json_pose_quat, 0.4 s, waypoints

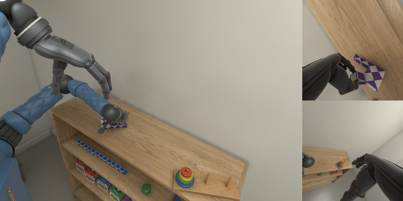R 409 68 483, 3 0 -100, 100 0 3, 96, tips 17 -13 122, 29 106 123, 6 107 125, -18 107 121. L 488 450 92, -35 84 -42, -86 -11 50, 10, tips 16 -27 123, 25 -62 125, 6 -44 67, -13 -40 60. Camera 482 -347 724, 20 81 -55, 98 -19 8
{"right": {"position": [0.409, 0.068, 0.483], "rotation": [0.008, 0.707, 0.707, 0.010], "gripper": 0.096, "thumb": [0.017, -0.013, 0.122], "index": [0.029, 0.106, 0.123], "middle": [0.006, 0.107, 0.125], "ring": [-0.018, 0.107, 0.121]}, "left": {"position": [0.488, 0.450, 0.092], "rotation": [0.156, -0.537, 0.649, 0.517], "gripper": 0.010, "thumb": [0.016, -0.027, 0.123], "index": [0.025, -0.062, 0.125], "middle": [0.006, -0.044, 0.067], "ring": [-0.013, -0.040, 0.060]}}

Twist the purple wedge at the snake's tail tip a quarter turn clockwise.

{"right": {"position": [0.408, 0.068, 0.484]}, "left": {"position": [0.491, 0.465, 0.097], "rotation": [0.089, -0.550, 0.696, 0.454], "gripper": 0.000, "thumb": [0.018, -0.036, 0.121], "index": [0.024, -0.052, 0.122], "middle": [0.006, -0.044, 0.065], "ring": [-0.013, -0.041, 0.058]}}
